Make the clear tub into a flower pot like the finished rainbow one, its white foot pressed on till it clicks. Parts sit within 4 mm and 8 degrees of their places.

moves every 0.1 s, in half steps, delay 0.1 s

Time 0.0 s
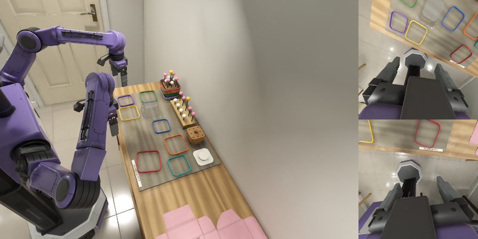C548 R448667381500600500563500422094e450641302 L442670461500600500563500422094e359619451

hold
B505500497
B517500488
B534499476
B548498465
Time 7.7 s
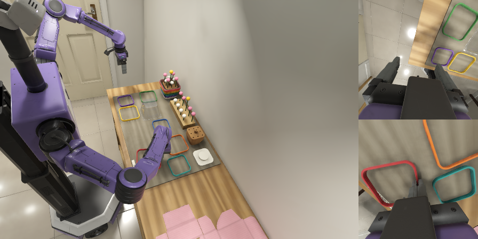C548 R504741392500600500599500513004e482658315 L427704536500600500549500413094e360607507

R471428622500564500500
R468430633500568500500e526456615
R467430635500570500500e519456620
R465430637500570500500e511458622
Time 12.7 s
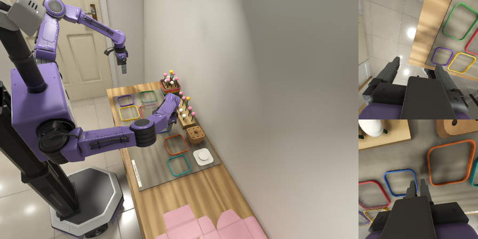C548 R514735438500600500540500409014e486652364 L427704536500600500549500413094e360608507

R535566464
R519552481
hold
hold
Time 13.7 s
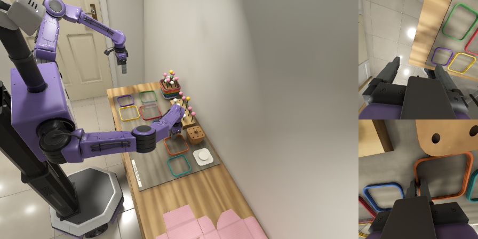C548 R520745432500600500541500409014e486659362 L427704536500600500549500413094e360607507

hold
hold
R500488500
R498468500
R496438503500494500500
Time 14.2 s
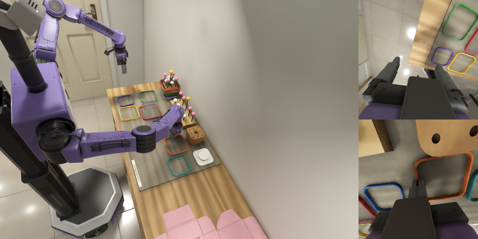C548 R520745432500600500541500409004e486659362 L427704536500600500549500413094e360607507

R489408508500486500500e503458481
R478388516500470500500
R464380528500454500500
R449388538500438500500
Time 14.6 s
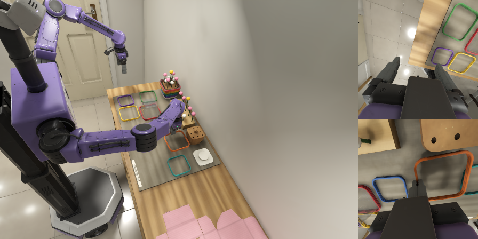C548 R519734433500600500546500411004e487653360 L427704536500600500549500413094e360607507

R435406551500428500500
R421430561498422500500e489476530
R410456571498420500500e487492545
R401476579500420500500e485502557
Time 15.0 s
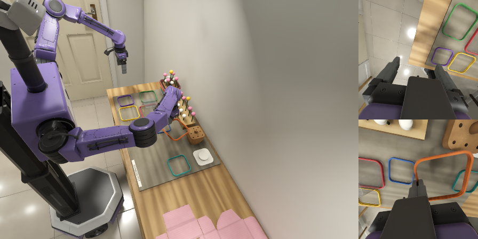C548 R511719440500600500572500431004e486646361 L427704536500600500549500413094e360607507

R396492581500420500500e481508562
R392498584500420500500e478516564
R390504584500420500500
R390506584500420500500
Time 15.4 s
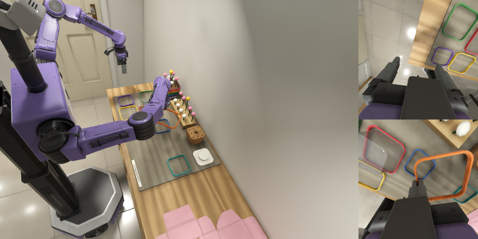C548 R496716451500600500594500466004e484647370 L427704536500600500549500413094e360607507

R392510584500420500500
R394512582500422500500e458526580
R399514577500426500500e455528576
R412514569502436500500e458530567
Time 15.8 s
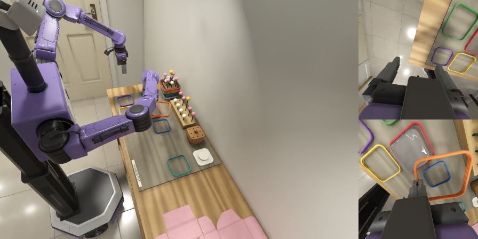C548 R482717462500600499600500501004e479650381 L427704536500600500549500413094e360607507

R430512556502448500500
R451508538502464500500
R471504523
hold
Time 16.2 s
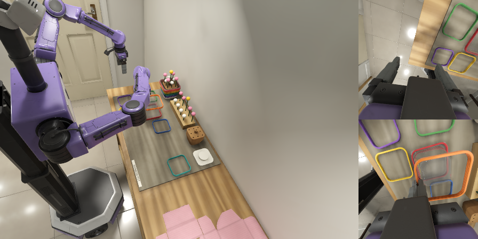C548 R469719473501600499594500533004e473654390 L427704536500600500549500413094e360607507

R494502503500496502500
hold
hold
R500500500500500500500
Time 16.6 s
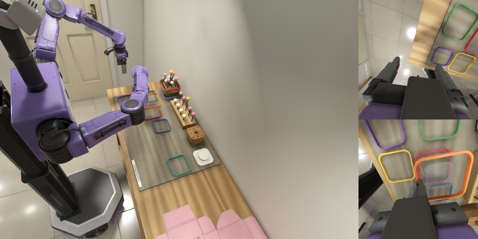C548 R467720475500600500592500539004e472654392 L427704536500600500549500413094e360607507

R498508498
R491526495498502500500
R487548494
R489570496498502500500e495536505
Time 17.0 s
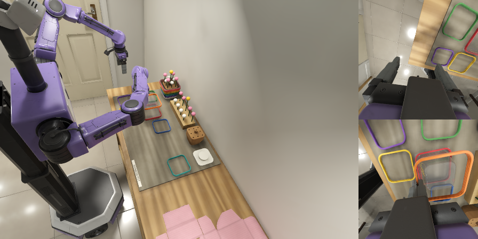C548 R466722475500600500592500539004e472654392 L427704536500600500549500413094e360607507

R494576499e493544507
R498570498
R498552500
R500532500
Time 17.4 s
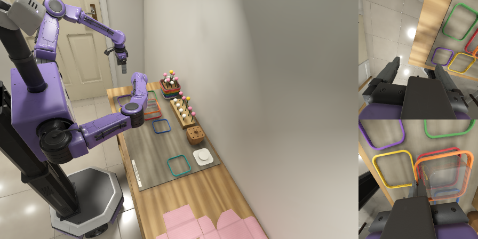C548 R465732474500600499592501539004e471660393 L427704536500600500549500413094e360608507

hold
hold
R500502498
hold
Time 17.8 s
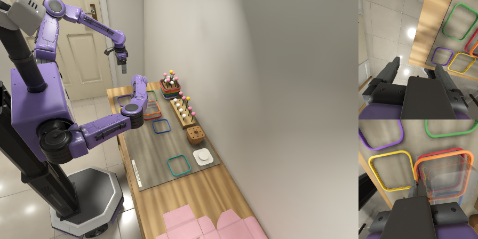C548 R465735474500600499592500539004e470662393 L427704536500600500549500413094e360608507

hold
hold
R500500500500500500510 L500500500500500500460
L500500500500500500460
L500500500500500500460
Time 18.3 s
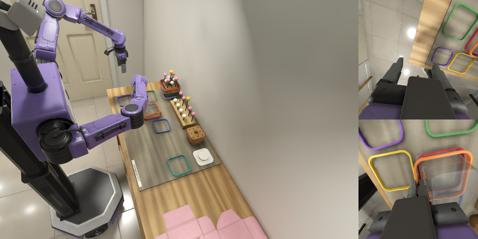C548 R465735474500600499592500539014e471662393 L427704536500600500549500413062e360608507

L500500500500500500464
hold
hold
R498488498 L502502489
R495468497 L508510472500502500500
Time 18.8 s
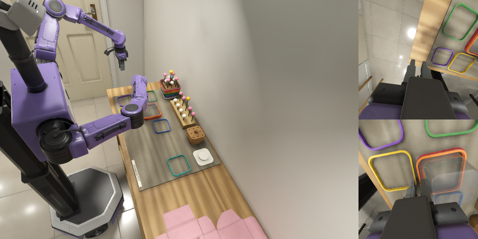C548 R465735474500600499592500539014e470662393 L427704536500600500549500413018e360608507

R496440490 L518522449
R502416477e524450472 L526534423500504500500
R512414449e540450449 L535544401500506500500
R529430414e558456418 L538552385500506500500
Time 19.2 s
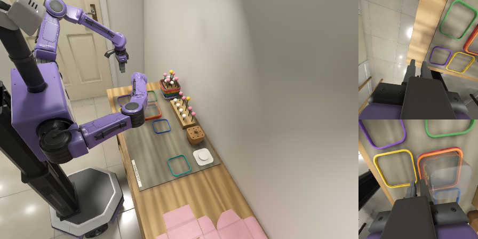C548 R465729473500600499592500539014e472658391 L429706531500600500548500412018e363607506

R538450385e567460388 L541556376500508500500
R547466365e567468372 L542558372
R548472359e559474363 L542558370500508500500
R550474354e548476359 L544558369
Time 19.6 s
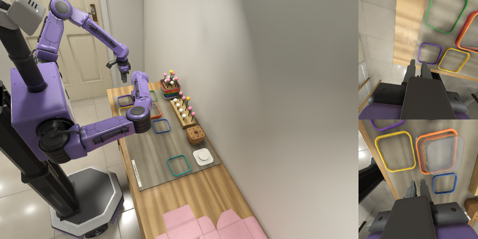C548 R469720460500600500592500539014e481651378 L435714514500600500545501411018e372605502

R548474355e538480354 L542558372500508498500
R550474354e527484350 L542560372498508498500
R550476354e515486352 L542560370498508498500
R550476354e504492349 L542560370498508500500
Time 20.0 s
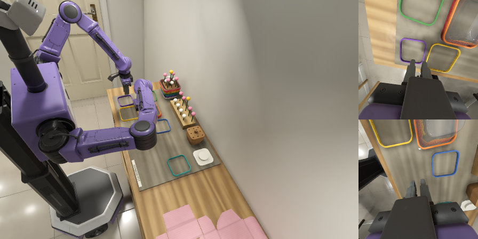C548 R476716439500600500592500539014e487648356 L441723495500600501542501409018e385605495

R550476354e492492349 L542558370
R547474353500500500500e481502345 L542558372500508500500
R547474353 L541560378
R548474355 L535562391500506498500
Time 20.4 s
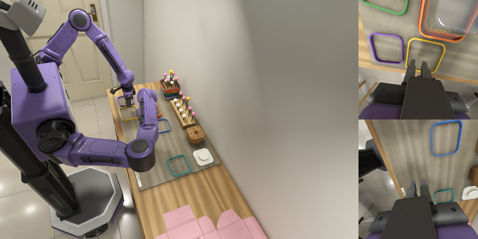C548 R484712417500600500592500539014e487647334 L447732476499600500539501408018e400608486

R550476354 L529564412
R550476354 L517562443498504498500
R548476359e434520377 L509550468e534538482
R543478366 Le517524495
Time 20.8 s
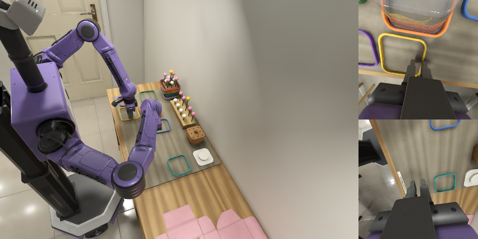C548 R491708396500600501592499538014e480648313 L452741462500600501536501407018e411614475

R538480383
R531484404
R524488431
R514494459
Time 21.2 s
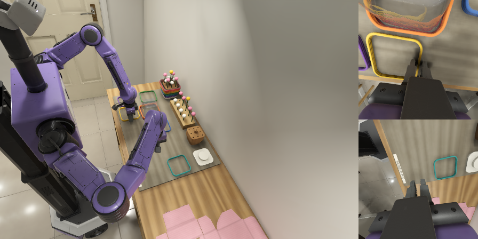C548 R496705378500600501592499538014e470651298 L452745460500600500535500406018e413617475

hold
hold
hold
L500500500
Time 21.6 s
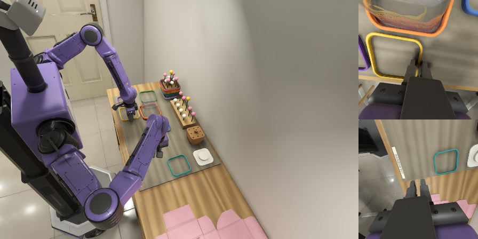C548 R498704373500600500592500539014e467652294 L452745460500600500535500406018e413617475

hold
L500500500500500500482
R500500500
hold
hold
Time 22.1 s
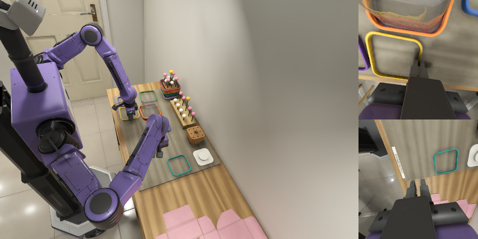C548 R498704373500600500592500538014e467652294 L452745460500600500535500406004e413617475

L500490500
L500472500
L502444502
L504416501
L511392504e441444522
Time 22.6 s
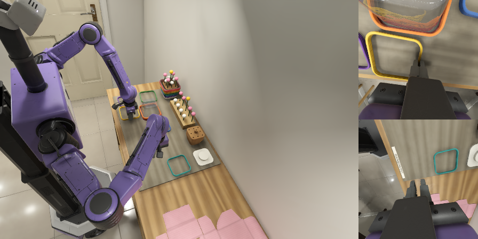C548 R498704373500600500592500538014e467652294 L452742460500600500535500406004e412615475

L521376505e435444523
L538380508e447458523
L563398514e471482519
L590430520e504512515
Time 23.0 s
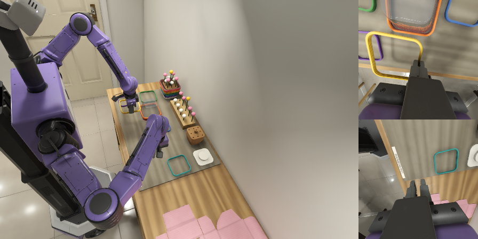C548 R498704373500600500592500538014e467652294 L455726461500600500535500406004e403607478

L614466526e536542510
L622494529500498500500e557562503
L620510529e562572498
L607514525
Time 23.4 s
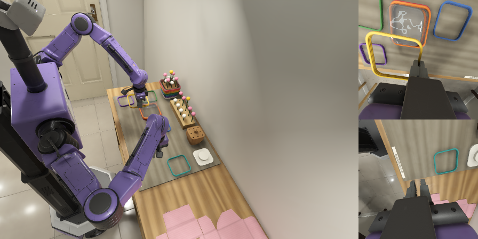C548 R498704373500600500592500538014e467652294 L469717464499600500535500406004e406610480

L586514521
L561510515
L536506508
hold
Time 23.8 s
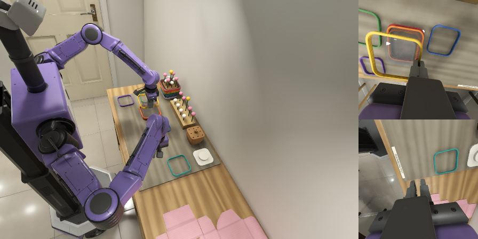C548 R498704373500600500592500538014e467652294 L483719467499600500536500407004e413620479

L506502501
hold
hold
hold
L503514493500496498500
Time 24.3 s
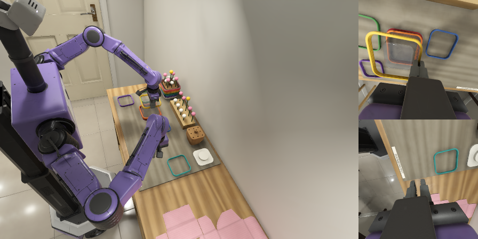C548 R498704373500600500592500538014e467652294 L486720467500600500536500407004e414622479

L506530487502494498500
L506548487
L505560491502496498500
L504560497
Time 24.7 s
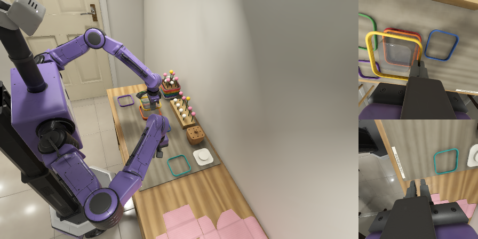C548 R498704373500600500592500538014e467652294 L486724466501600500538500408004e416623477

L502552500
L500534500
hold
hold
